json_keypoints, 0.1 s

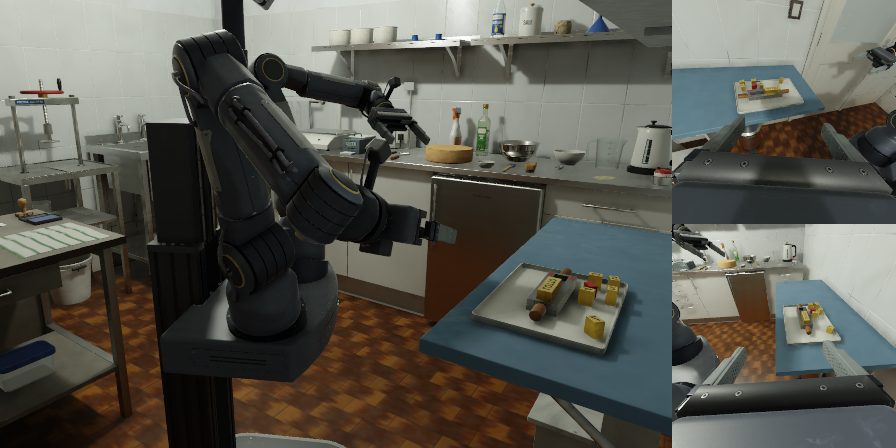R 337 -306 243, 47 81 -35, 87 -49 5, 110. L 330 288 315, 54 -70 -47, -76 -64 7, 110. Base. Camera 319 -1030 456, -13 95 -27, 99 14 0
{"right": {"points": [280.3, -403.5, 284.8, 279.9, -274.7, 239.8, 393.4, -337.9, 245.7]}, "left": {"points": [264.8, 371.5, 371.7, 280.1, 246.1, 320.0, 379.3, 329.6, 310.5]}, "base": [0.0, 0.0, 0.000]}

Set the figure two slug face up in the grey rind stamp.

{"right": {"points": [280.3, -402.6, 285.1, 280.0, -273.8, 240.0, 393.4, -337.0, 246.0]}, "left": {"points": [264.8, 372.5, 371.5, 280.0, 247.1, 320.0, 379.4, 330.4, 310.4]}, "base": [38.7, 34.3, -0.071]}
